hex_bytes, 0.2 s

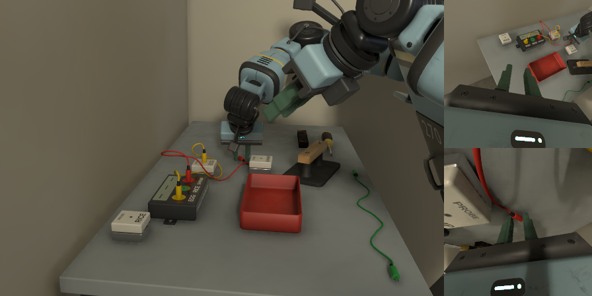R 59 384 1198, 4 84 54, -100 1 6, 21. L 84 128 620, -54 67 52, 69 -1 72, 26. Base. Camera 400, 0 29 96, 100 -1 0

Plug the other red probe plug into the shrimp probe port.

81E7E97EC800800800CFE800800800800800800C45800800800
